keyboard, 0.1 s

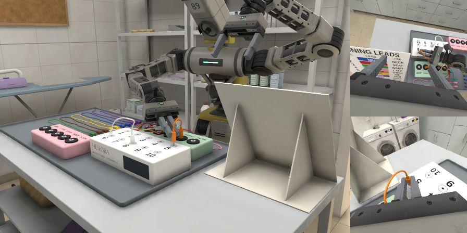R -13 274 847, 37 45 -81, -91 0 -42, 12. L 157 49 862, -48 79 -39, -64 0 77, 110. Base. Camera 388, 0 26 97, 100 2 0

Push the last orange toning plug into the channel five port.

R> a1 f6 x12
